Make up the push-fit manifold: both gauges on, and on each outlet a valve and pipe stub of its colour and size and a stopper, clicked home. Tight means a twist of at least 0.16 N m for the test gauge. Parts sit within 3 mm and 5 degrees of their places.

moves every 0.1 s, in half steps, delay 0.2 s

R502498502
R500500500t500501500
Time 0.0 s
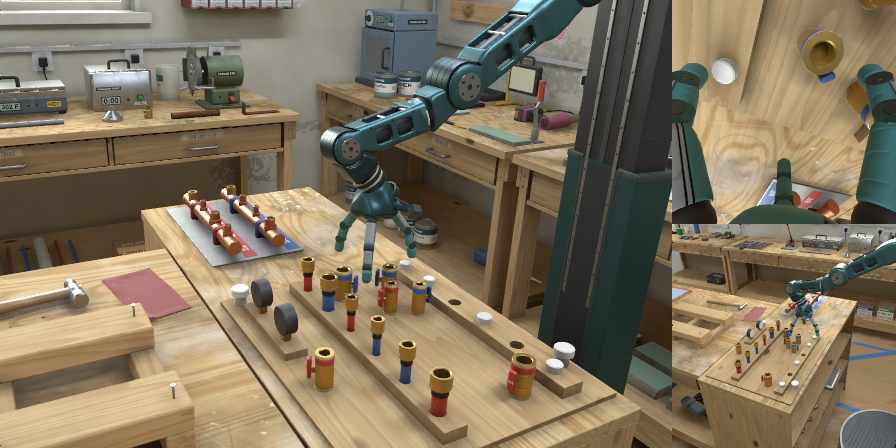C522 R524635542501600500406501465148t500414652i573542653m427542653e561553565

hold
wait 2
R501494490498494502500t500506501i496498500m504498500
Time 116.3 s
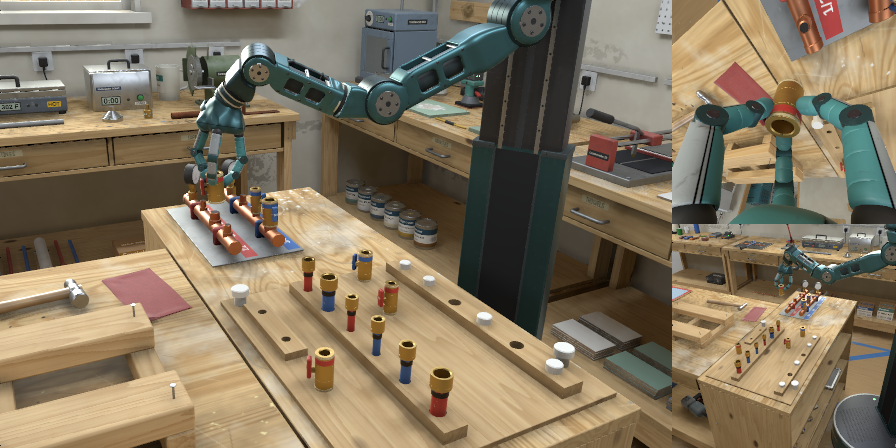C522 R443603564488597479586500450028t500480651i520511651m480512651e527566584

R480520604500508502500i462475467m537478471
R488524587502506502500i462475467m537477471
R493526564502504502500i462475467m537477471
R497524537i462475467m537477471
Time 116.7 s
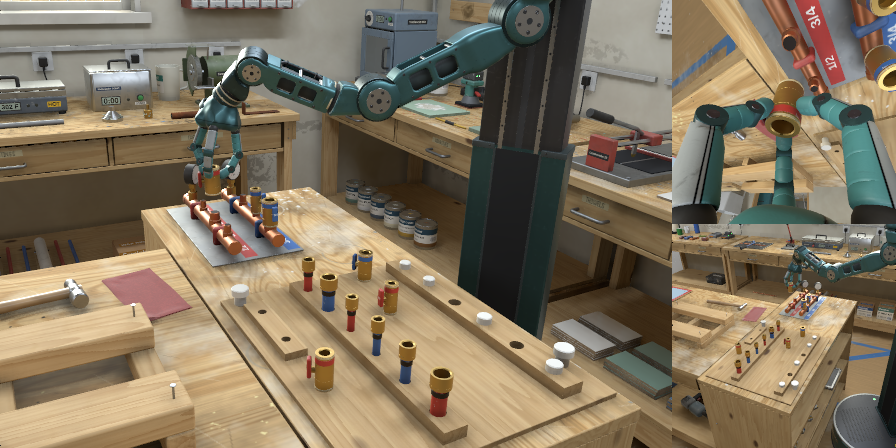C522 R438607586486597480584501445028t500480651i520511651m480512651e525566595

R501520518500502500500i462475467m537477471
Ri462475467m537477471
R502504502i462475467m537477471
Ri462475467m537477471
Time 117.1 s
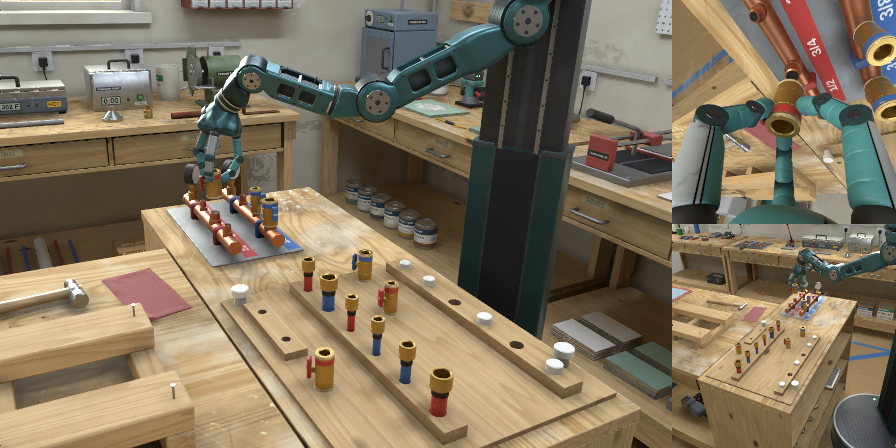C522 R437612593485597481583501444028t500480651i520511651m480512651e525568600

Ri462475467m537477471
R500498498i462475467m537477472
R500510498498500502500i462475467m537477472
R500522500497500505500i462475467m537477472
R500530502i462475467m536477472
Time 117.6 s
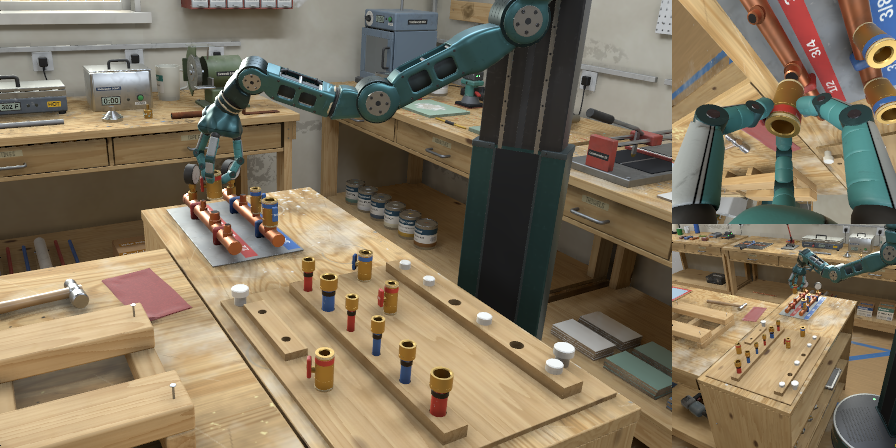C522 R437613593485597481583501444028t500480651i520511651m480512651e525568600

R500526500498500502500i462475467m536477472
R502522500i463475467m536477472
R502518500i463475467m536477472
R500514500i463475467m536477472
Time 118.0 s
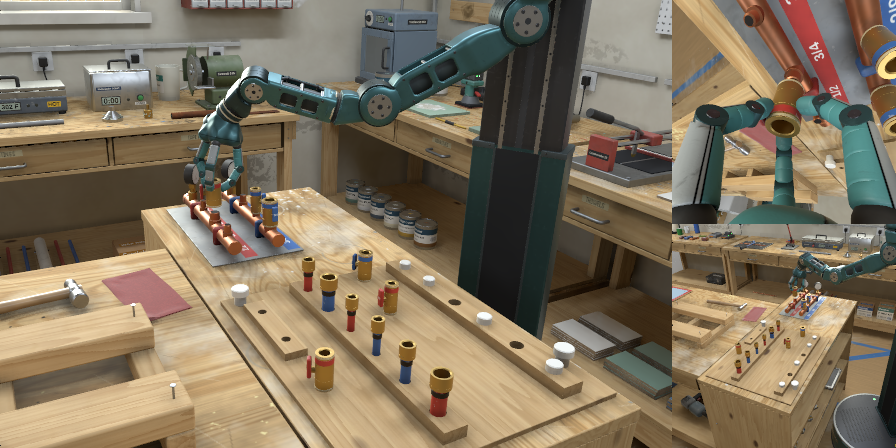C522 R437618593483596479583502444028t500480651i520511651m480512651e527571600

R500516500i463475467m536477472
R500518500i463474467m536477472
R500520500i463474467m536477472
R502526500i463474467m536477471
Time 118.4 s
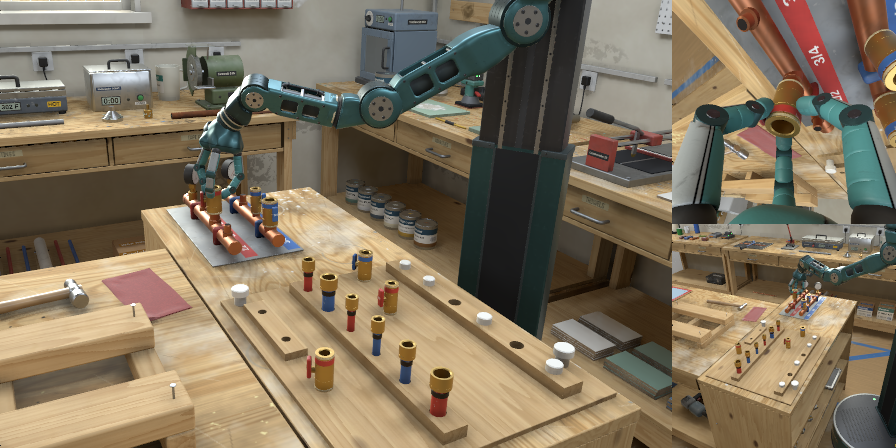C522 R437622593483596479583502444028t500480651i520511651m480512651e527571601

R500534498i463474467m536477471
R500536498i463475468m536477472
R499542496i463475468m536477473
R497538496500500498500i463475468m536477473
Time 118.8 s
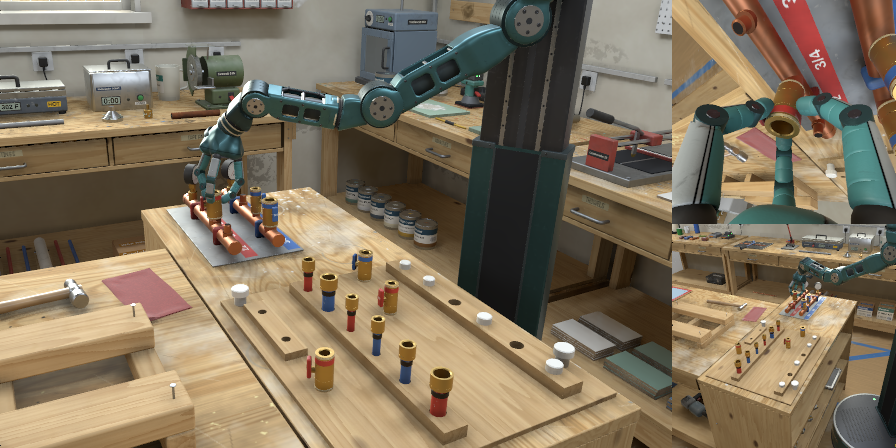C522 R437625593482596479583503444028t500480651i520511651m480512650e527571601

R497532496i462478469m538478470
R498522498
R500510498
R500502500
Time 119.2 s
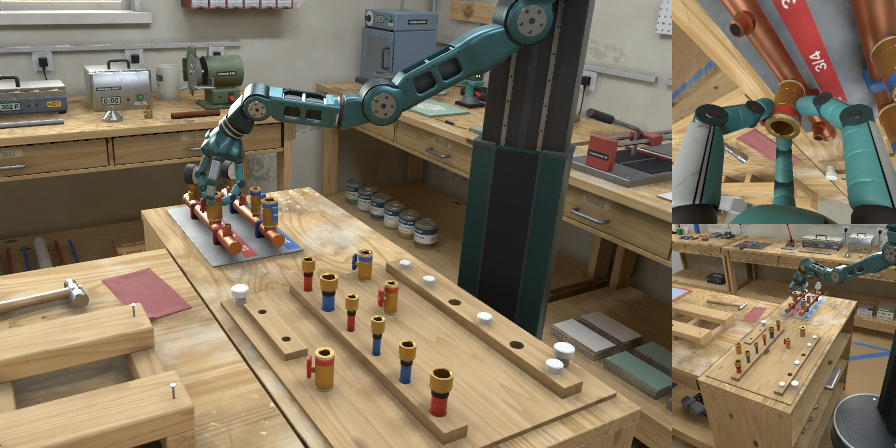C522 R437626593482596479582503444027t500480651i520511651m480512650e527571600

R500494500
hold
R500494500
hold
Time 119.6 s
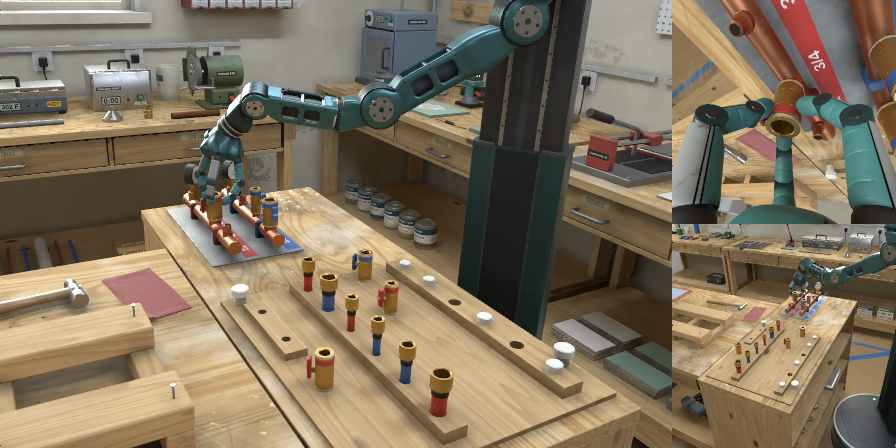C522 R437625593483596479583502444027t500480651i520511651m480512650e527572601

hold
R500498500t500518491i478487487m522487488
R500500500t500499500i499500500m501500500
Ri501500500m499500500
Rt500499500m499501500
Rt500499500i501500500m499500500
